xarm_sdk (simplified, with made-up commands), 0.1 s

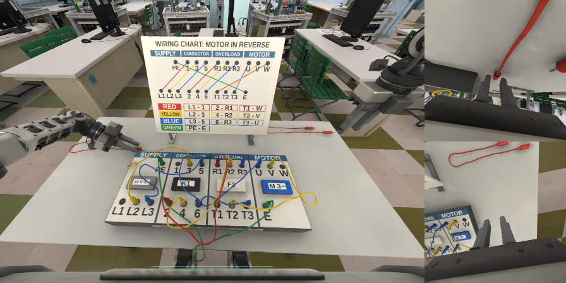R 412 -400 215, 0 0 -100, 0 -100 0, 21. L 486 328 24, -2 -76 -65, 100 -3 0, 21. Base. Head 0 50. Camera 117 0 497, 64 0 -77, 0 -100 0
right.set_servo_cartesian([412.0, -399.9, 214.9, 179.9, 0.1, 0.1])
right.set_gripper_position(165)
left.set_servo_cartesian([485.5, 328.3, 24.4, -179.9, 49.6, 88.3])
left.set_gripper_position(162)
base.move(0.0, 0.0, 0.0)
head.move(0.0, 50.0)

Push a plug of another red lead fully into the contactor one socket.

right.set_servo_cartesian([412.0, -399.9, 215.2, 179.9, 0.1, 0.1])
left.set_servo_cartesian([485.7, 328.0, 21.0, -180.0, 49.5, 88.3])
base.move(0.2, 0.0, 0.0)
head.move(-0.1, 50.0)
